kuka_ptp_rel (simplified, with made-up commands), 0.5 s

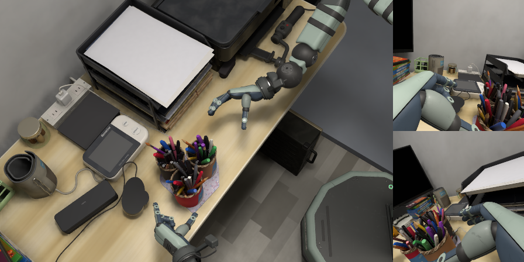R joints 90 56 51 113 -28 28 -19, 568 -129 161, 41 86 -30, 90 -43 0, 81, tips 13 -10 103, 18 89 104, 3 90 105, -11 90 102. L joints 83 33 70 49 -9 -38 -26, 687 131 169, -7 -87 -49, -97 17 -16, 60, tips 12 10 103, 12 -88 104, 6 -36 62, -8 -33 55. Torso joints 683. Camera 546 407 1192, 9 -43 -90, -100 -6 -7

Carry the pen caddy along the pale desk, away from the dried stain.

R: PTP_REL {A1 -13.80, A2 -11.33, A3 1.80, A4 -12.29, A5 -19.24, A6 4.15, A7 -2.57}
L: PTP_REL {A1 -14.31, A2 -0.06, A3 12.68, A4 -0.63, A5 -7.23, A6 0.89, A7 10.31}
L: GRIP(59.9)
